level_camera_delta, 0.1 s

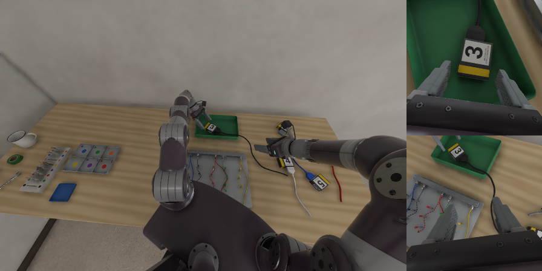R 275 531 327, -33 75 58, 87 1 49, 64. L 17 714 611, 57 75 -34, -53 1 -85, 81. Base. Camera 1560, 0 82 58, 100 0 0

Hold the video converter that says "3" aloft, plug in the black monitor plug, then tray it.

R500500500 L486466508500500500500 B500500500
